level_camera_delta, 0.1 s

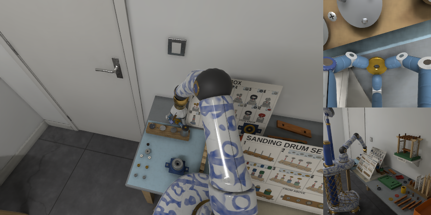R 95 776 517, 0 100 1, -52 -1 85, 31, tips 0 -24 132, 20 11 131, -20 11 132. Base. Camera 779, 0 78 63, 100 0 0

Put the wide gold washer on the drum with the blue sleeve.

R500470500500500500485t500503499i497499499m503499499 B500500500
